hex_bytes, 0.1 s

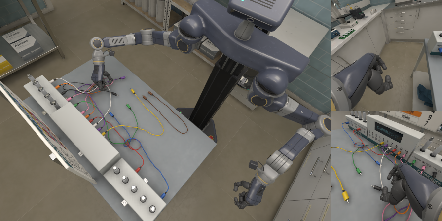R -240 914 627, 39 91 -16, -37 0 -93, 14, tips 17 26 106, 17 68 108, 7 43 74, -10 40 66, -21 39 60. L 381 852 62, -42 91 6, 13 0 99, 10, tips 17 -29 107, 17 -65 108, 6 -43 74, -10 -40 66, -21 -39 60. Base. Camera 982, 9 88 47, 100 -10 0

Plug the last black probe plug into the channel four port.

8037FC844800800800DA68008008008007F38018008008008008008008008008007FC7FE800800800800E59800800800800800800800800800800800800800800800800800800
